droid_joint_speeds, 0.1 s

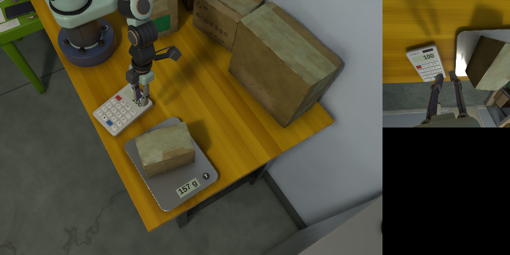R joints -29 28 -17 123 4 29 -94, 324 35 120, 6 -19 -98, 96 27 1, 17. Camera 734 -75 808, -36 23 -90, 51 86 2

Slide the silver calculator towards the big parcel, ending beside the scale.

[-0.55, 0.36, 0.19, 0.62, 0.57, -0.89, 0.34, 1.00]
